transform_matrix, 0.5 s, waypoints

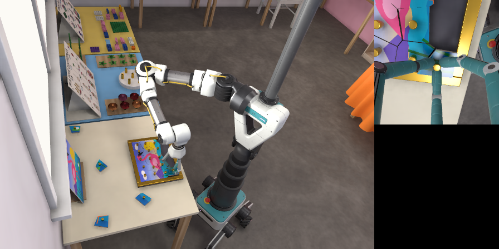R 323 -204 44, -1 0 -100, -63 78 0, 8, tips 0 -10 199, 9 5 199, -8 5 199. Base. Camera 1061 311 1328, -58 -39 -72, -67 72 16
matrix: -0.778 -0.628 -0.006 0.323 -0.628 0.778 -0.003 -0.204 0.007 0.001 -1.000 0.044; gripper: 0.008; thumb: 0.000 -0.010 0.199; index: 0.009 0.005 0.199; middle: -0.008 0.005 0.199
base: 0.000 0.000 0.000

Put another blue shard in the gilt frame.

matrix: -0.778 -0.628 0.005 0.325 -0.628 0.778 0.001 -0.202 -0.004 -0.003 -1.000 0.031; gripper: 0.000; thumb: 0.000 -0.002 0.196; index: -0.001 0.000 0.195; middle: 0.002 -0.001 0.195
